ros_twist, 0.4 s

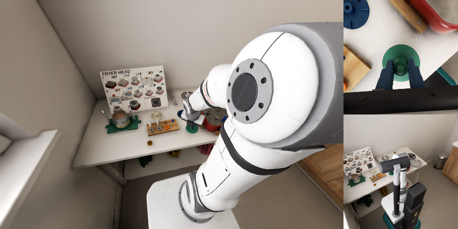R 384 -90 83, 23 -21 -95, -66 -75 0, 23. Base. Head -14 46. Camera 2 130 608, 68 -17 -72, -24 -97 0

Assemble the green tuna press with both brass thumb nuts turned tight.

twist: {linear: {x: -0.024, y: 0.192, z: 0.072}, angular: {x: 0.02, y: 0.00, z: 0.67}}
gripper: {position: 0.014}
cmd_vel: {linear: {x: 0.000, y: 0.000}, angular: {z: 0.000}}
head: {pan: 0.00, tilt: 0.00}
